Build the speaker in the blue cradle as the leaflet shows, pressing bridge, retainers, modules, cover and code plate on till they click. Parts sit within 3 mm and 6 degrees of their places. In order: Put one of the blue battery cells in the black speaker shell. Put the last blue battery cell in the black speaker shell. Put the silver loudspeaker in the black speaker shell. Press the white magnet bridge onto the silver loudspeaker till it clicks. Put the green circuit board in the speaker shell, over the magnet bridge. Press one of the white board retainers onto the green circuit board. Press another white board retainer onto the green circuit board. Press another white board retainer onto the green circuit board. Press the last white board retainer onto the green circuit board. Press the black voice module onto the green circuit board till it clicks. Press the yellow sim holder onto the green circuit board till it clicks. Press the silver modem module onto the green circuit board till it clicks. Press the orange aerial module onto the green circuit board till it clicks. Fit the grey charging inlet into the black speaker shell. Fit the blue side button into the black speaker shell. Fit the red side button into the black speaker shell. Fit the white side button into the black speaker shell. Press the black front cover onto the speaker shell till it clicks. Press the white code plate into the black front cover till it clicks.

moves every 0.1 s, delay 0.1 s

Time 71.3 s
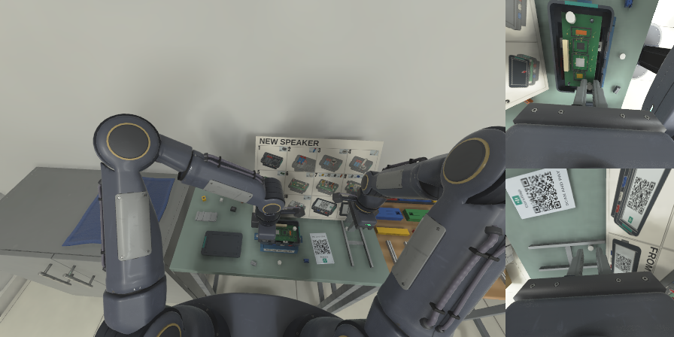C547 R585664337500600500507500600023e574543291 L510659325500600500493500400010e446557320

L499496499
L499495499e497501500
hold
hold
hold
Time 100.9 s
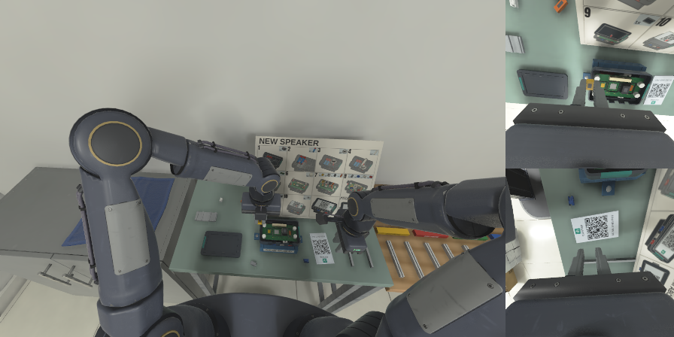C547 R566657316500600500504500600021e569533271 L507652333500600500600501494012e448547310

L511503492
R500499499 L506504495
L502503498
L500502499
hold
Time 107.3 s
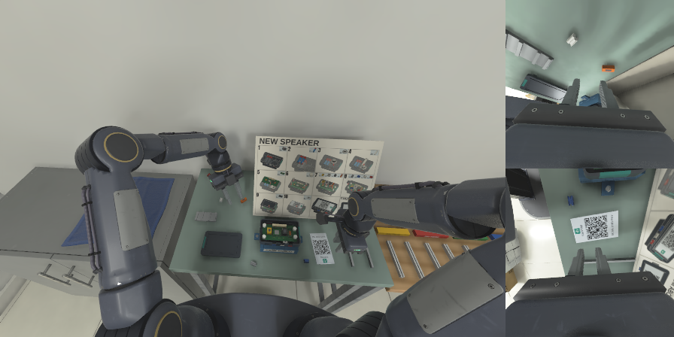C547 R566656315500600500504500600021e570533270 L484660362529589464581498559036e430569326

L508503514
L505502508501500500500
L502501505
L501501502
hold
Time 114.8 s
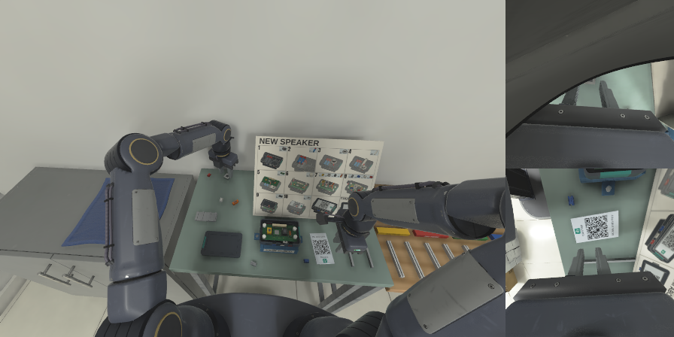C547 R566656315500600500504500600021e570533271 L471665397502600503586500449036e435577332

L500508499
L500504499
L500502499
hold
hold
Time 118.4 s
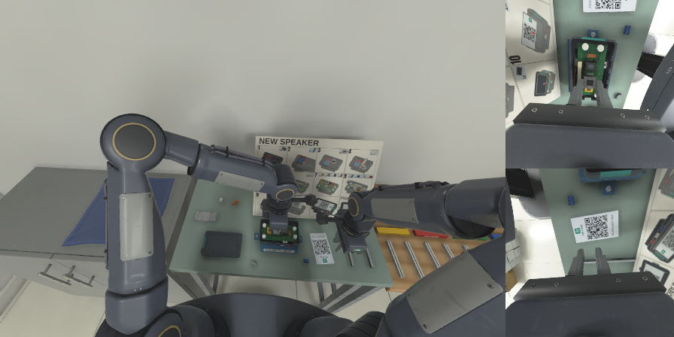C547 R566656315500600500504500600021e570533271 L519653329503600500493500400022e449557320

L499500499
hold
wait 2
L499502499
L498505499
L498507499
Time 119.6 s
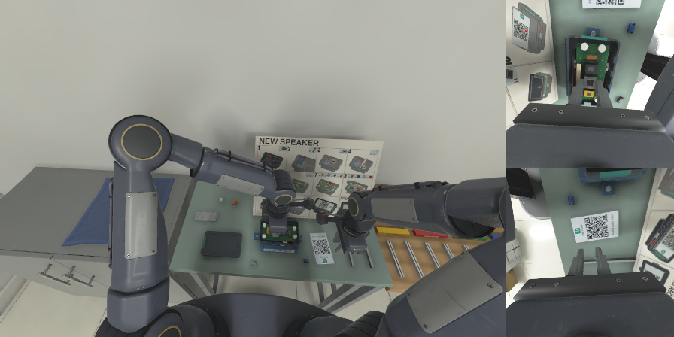C547 R566656316500600500504500600021e570533271 L519657329503600500493500400022e450558322

L499505499
L499508499
L499511499
L499514499
L499515499
L499514499
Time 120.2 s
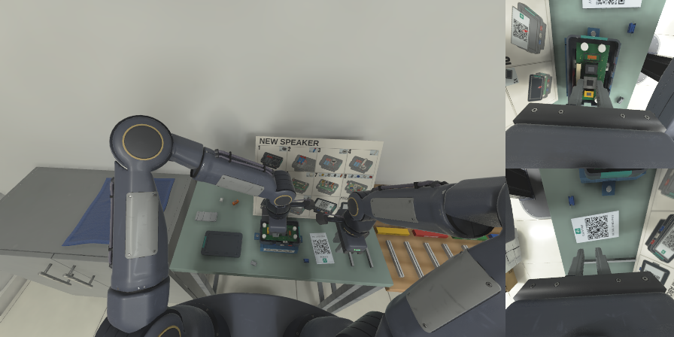C547 R566657316500600500504500600021e570533272 L519658330504600501493501400022e450558322

L499509499
L499505499
L499500499
L499497499
L499496499
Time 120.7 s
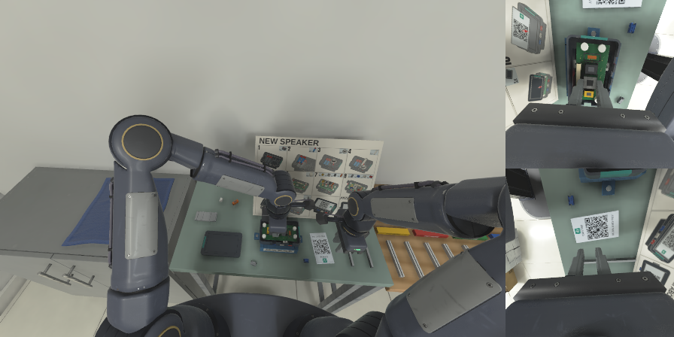C547 R566657316500600500504500600021e570533271 L518657329503600500493501400022e450558322

hold
hold
hold
L500500499500500500510
L500502499500499500505
hold
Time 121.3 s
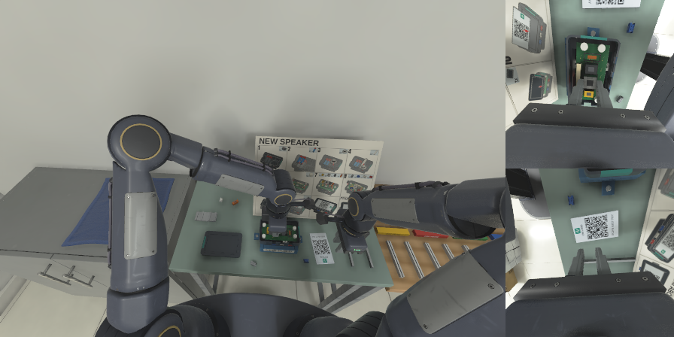C547 R566656315500600500504500600021e570533271 L518657329503600500493500400022e450558321

hold
hold
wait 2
L497495500500501500500
L492490501500503500509
L478490504501508501500e478498497
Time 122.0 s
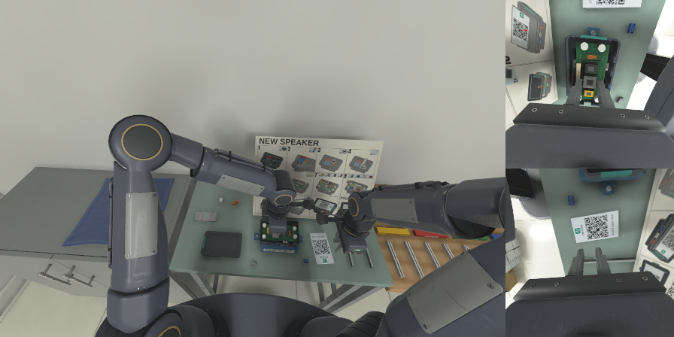C547 R566656315500600500504500600021e570533271 L518657329503600500493500400027e450558321

L464495509501515501500e467500496
L452500520500525501500
L447503529500532501500
L451508537501535501500
L459511543501535501500
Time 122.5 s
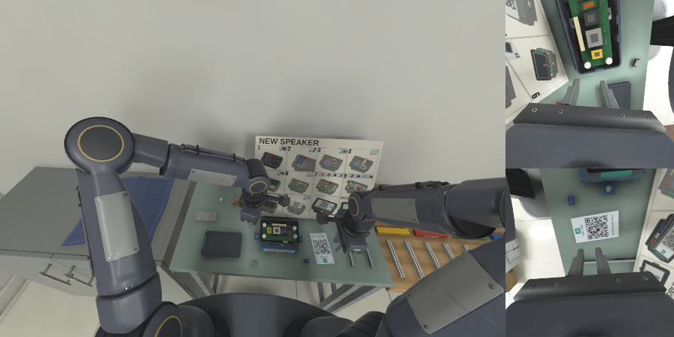C547 R566656316500600500504500600021e570533271 L499655338502600499459500409036e432558319

L471513542500528501500
L481514538500521501500
L489512529501513501500
L495508521501506500500
L497505514
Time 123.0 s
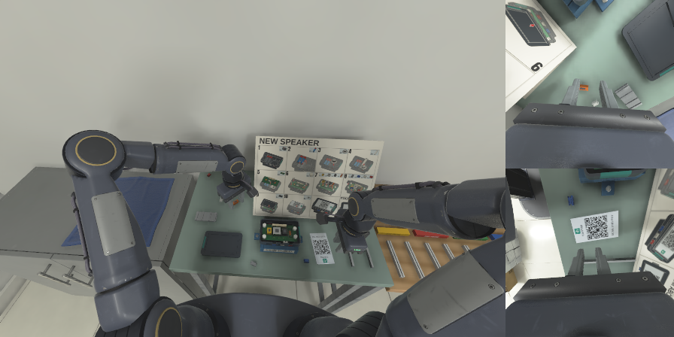C547 R566656315500600500504500600021e570533270 L484662358500600499423500437036e423569324

L498503508
L499502505e500506504
L500501502e500505503
Le500503502
hold
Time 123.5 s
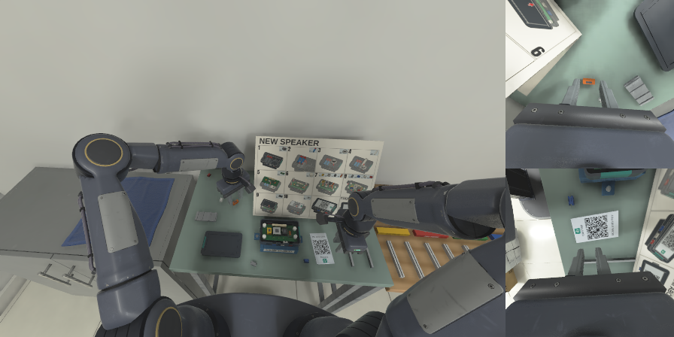C547 R566656315500600500504500600021e570533271 L483664364500600500422500438036e423572326

hold
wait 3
L501499499
hold
hold
hold
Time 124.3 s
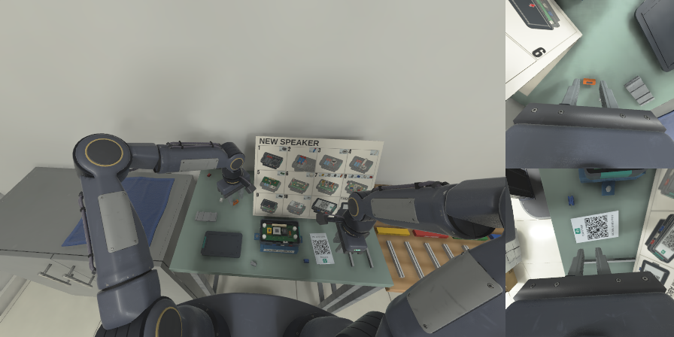C547 R566657315500600500504500600021e570533271 L483664364500600500422500438036e423573326

L498502501
L497505502
L497508503
L497510503
L498508501
L500505500
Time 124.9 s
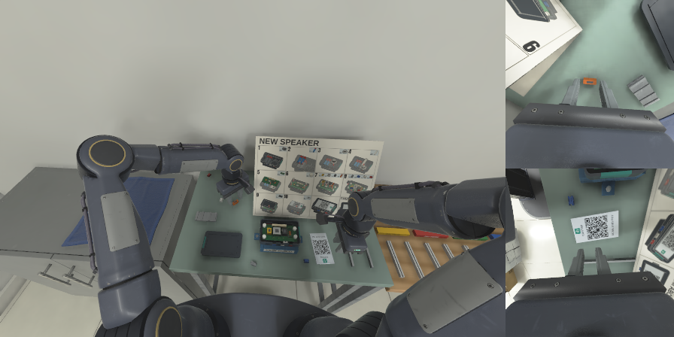C547 R566657315500600500504500600021e570533271 L482667365500600500422500438036e423575327

L500502499
L500500499
hold
L500499499500500500478
hold
hold
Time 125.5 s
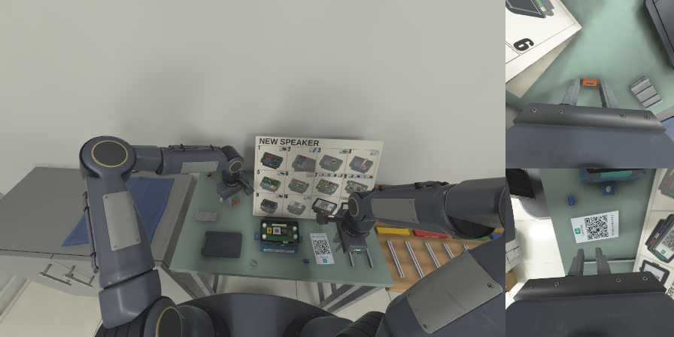C547 R566657315500600500504500600021e570533271 L482669365500600500422500438036e423575328

L500500499
hold
hold
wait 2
L500493499
L501485497501499500500
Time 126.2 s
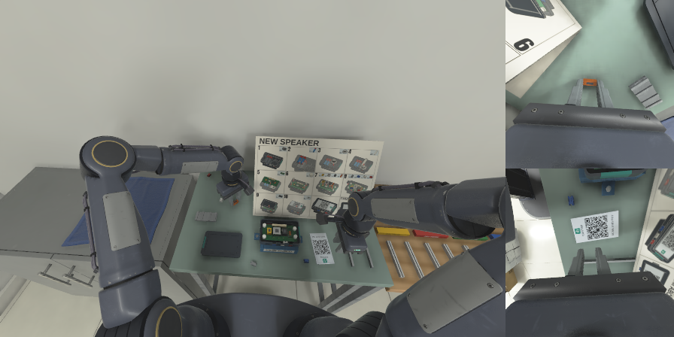C547 R566657315500600500504500600021e570533271 L482669365500600500422500438024e423575328

L505476487501494500500
L511471474500488500500
L521474460499482501500
L531479451499476500500
L539484450500472500500e525479492
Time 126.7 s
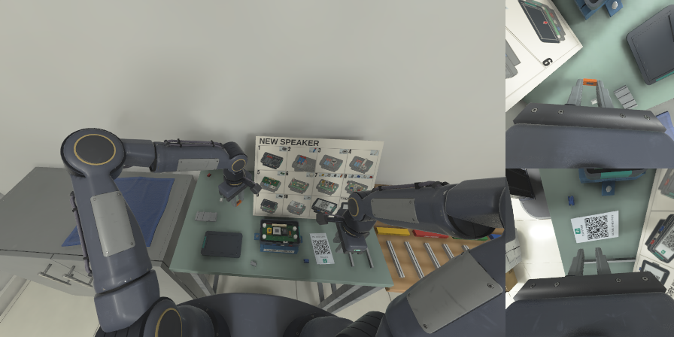C547 R566657315500600500504500600021e570533271 L487657355500600500433500426024e425565322

L545487455500471500500e532485497
L552490461499471500500
L553493469499474500500
L549496478500479500500
L544498485500485499500
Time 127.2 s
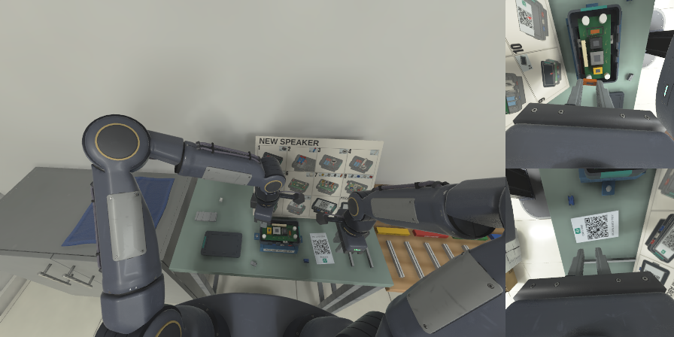C547 R566656316500600500504500600021e570533271 L512651333499600500479500402024e444557320

L534500491500492499500
L524502495
L514503497
L508504498
L503503499
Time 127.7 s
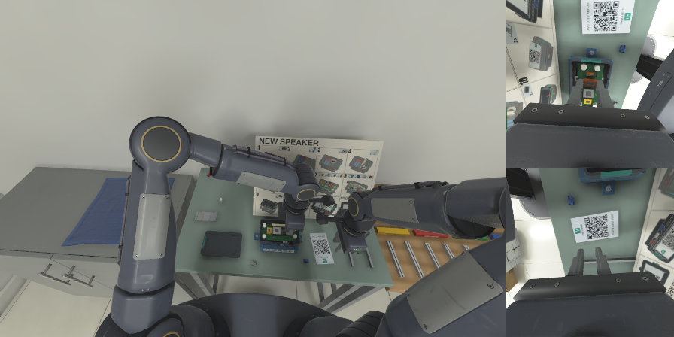C547 R566656316500600500504500600021e570533271 L529651328500600500493500400024e459559321

L500502500
hold
hold
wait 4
L499500499500499500500
R499499499
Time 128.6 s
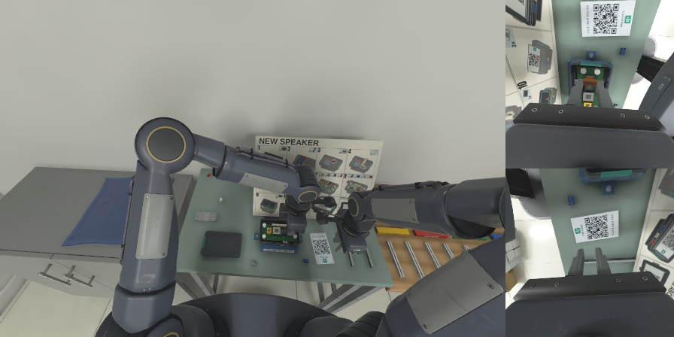C547 R566656316500600500504500600021e570533271 L530653328500600500493500400024e460559322

hold
L499499499
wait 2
L499502499
L499505499
L499508499
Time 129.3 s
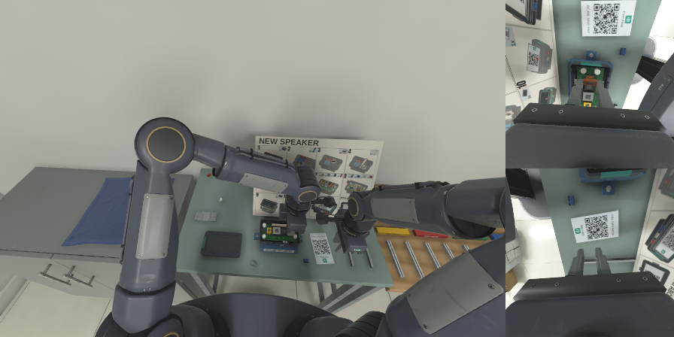C547 R566656315500600500504500600021e570533271 L530653328500600500494500400024e460559322

L499508499e501506505
L499507499
L499505499
hold
L499501499
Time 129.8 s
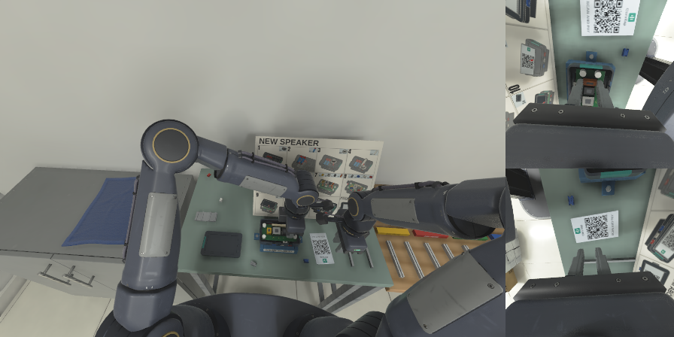C547 R566656315500600500504500600021e570533271 L530657328500600500494500400024e461561323

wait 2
L499505499
L499508499
L499511499
R499500500 L499514499
hold
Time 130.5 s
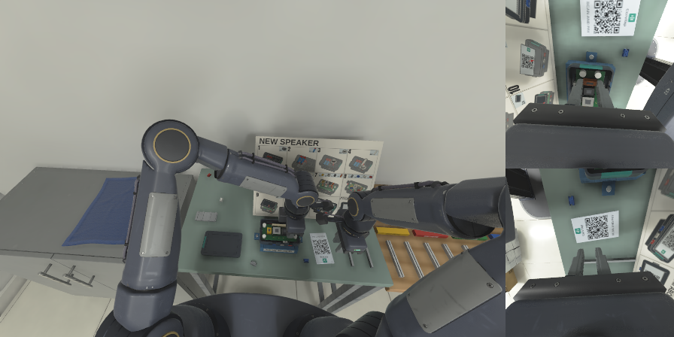C547 R566657316500600500504500600021e570533272 L530658329500600500493500400024e461562324

hold
L498509499
L498505499
L498500499
L498497499
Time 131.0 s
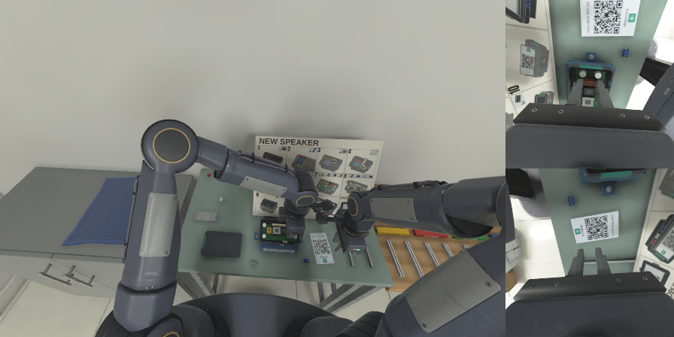C547 R566657316500600500504500600021e569533272 L530657328500600500493500400024e461561324

L499496499
hold
hold
hold
L499500499501500500510
L499502499501500500505
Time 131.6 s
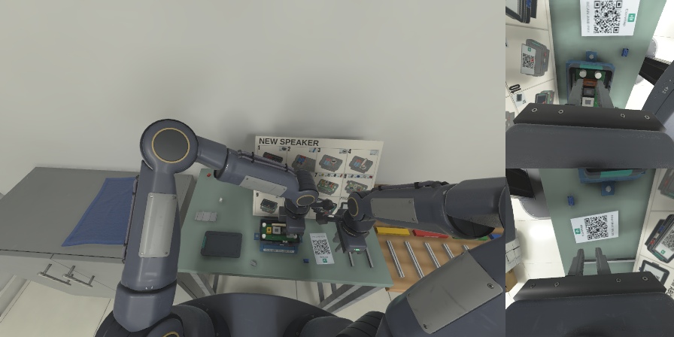C547 R566656316500600500504500600021e570533271 L530657328500600500493500400024e461561323

hold
hold
hold
hold
hold
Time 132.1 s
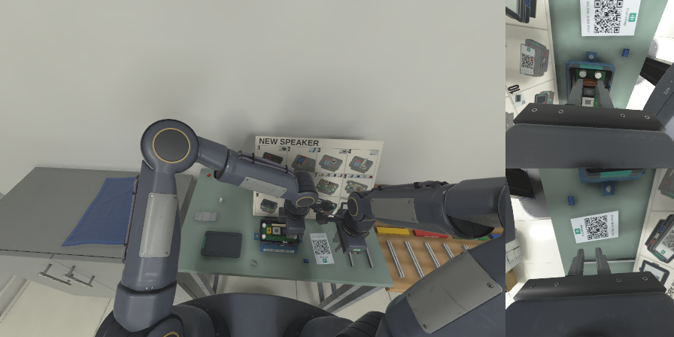C547 R566657316500600500504500600021e570533271 L530657328500600500493500400026e461561323

hold
hold
L499492499
R498499499 L496484497500501500491
R493498497 L486477488500505500500
R486498495 L473476478500508500500
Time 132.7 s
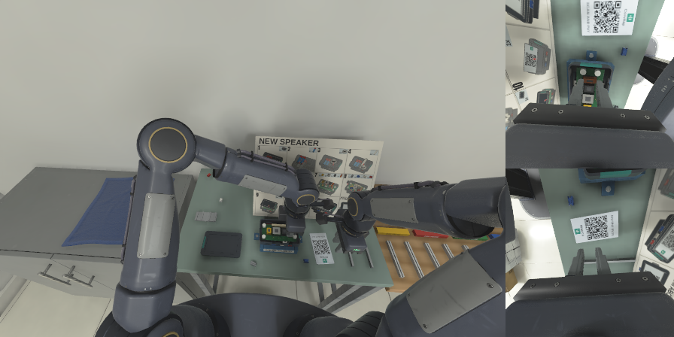C547 R565657316500600500504500600021e569533271 L529654328500600501493501400020e460559322

R474500493 L460486467500512500500e463482484
R464504491 L453502462499515500500
R462508490 L458518467499514500500
R464511490 L467528473500511500500
R473511492 L479528482500507500500
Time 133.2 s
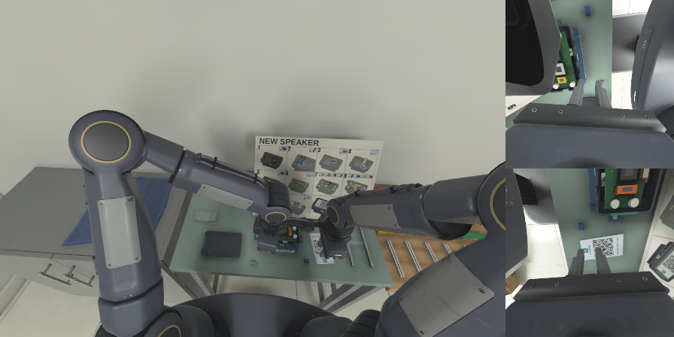C547 R551658312500600500504500600021e564533273 L510651312500600500471500404020e444551315

R481510494 L486523488
R487508496 L492517492
R492505497 L496511495
R495503498 L498506497
R497502499 L498503498
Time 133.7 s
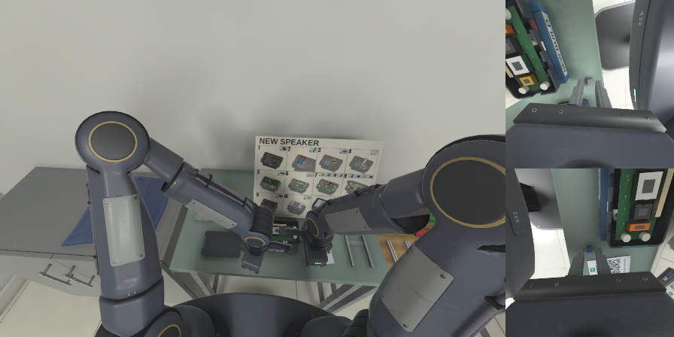C547 R541663310500600500504500600021e555534279 L502663306500600500465500406020e444553316

hold
hold
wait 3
L501500500
hold
L500499499
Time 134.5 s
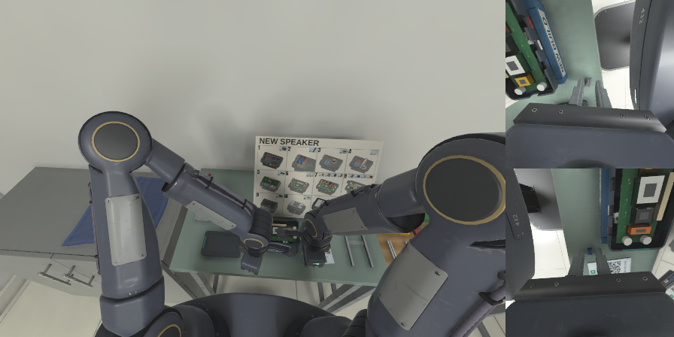C547 R541664310500600500504500600021e555534280 L502664306500600500465500406020e445553317

hold
hold
L498503500500503500500
L496507501500506500500
L495512502500506500500
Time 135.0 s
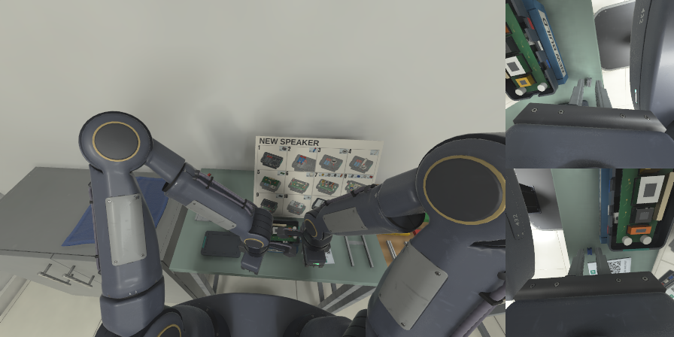C547 R541664310500600500504500600021e555534280 L502664306500600500464500407020e445553317

L496514501500505500500
L497512500
L499507500
L500503499
hold
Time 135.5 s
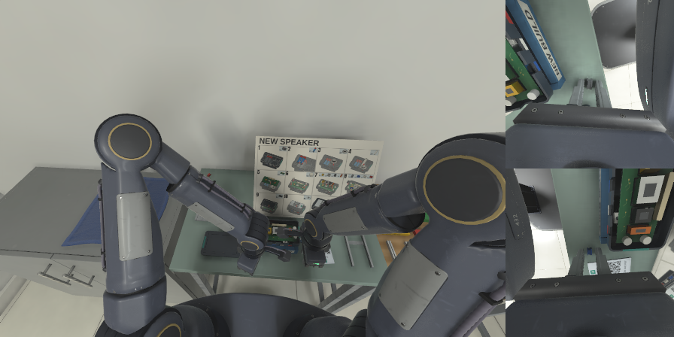C547 R541664310500600500504500600021e555534280 L500670307500600500457500410020e446557320

hold
L500499499500500500479
hold
hold
L500500500
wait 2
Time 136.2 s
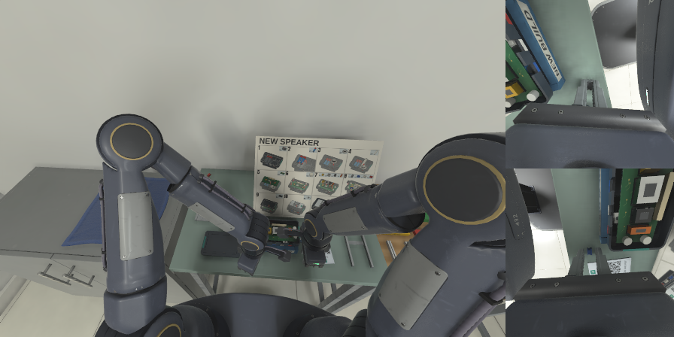C547 R541664310500600500504500600021e555534280 L500670307500600500457500410009e446557320

hold
hold
L500493499
L500485499500503500500
L500474500500514500500e482493492
L500465503500526500500e476494490
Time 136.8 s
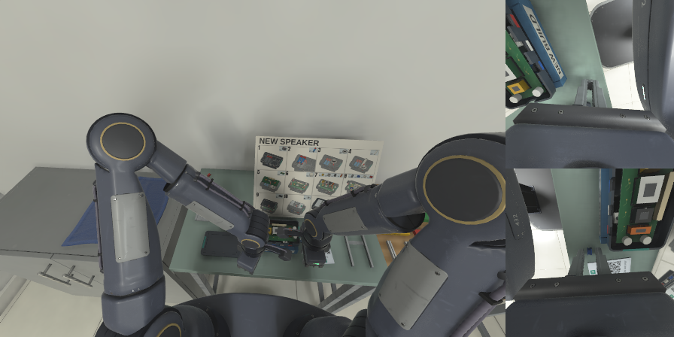C547 R541664310500600500504500600021e555534280 L500666307500600500453500412009e444555319

L502464510500536500500e476498493
L504467516500542500500e479504498
L506475524500544500500e485511506
L507485530500543500500e491517513
L508495532500538500500e496520517
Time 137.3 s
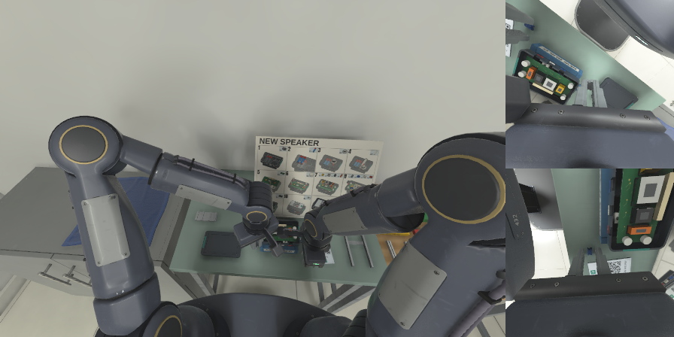C547 R541664310500600500504500600021e555534280 L502650316500600500407500464009e433555317

L507501530501531500500e500520517
L506506524501521500500
L504510517501513500500
L502510509
L501508503
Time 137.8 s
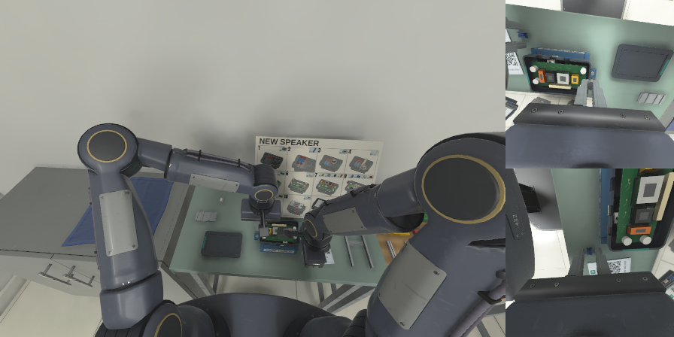C547 R541664309500600500504500600021e555534280 L505652329500600500400500506009e433565325

L500505500500500500500
L500502499
L500501499
hold
hold
